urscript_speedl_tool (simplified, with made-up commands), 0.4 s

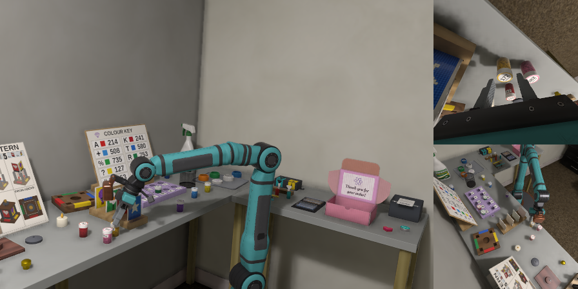R -353 604 1429, -42 90 -12, 26 0 -97, 46. Camera 1609, 1 19 98, 100 -7 0

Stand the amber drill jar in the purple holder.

speedl(in_tool([0.012, -0.002, 0.024, 0.00, 0.00, 0.00]), a=5)
rq_move(147)
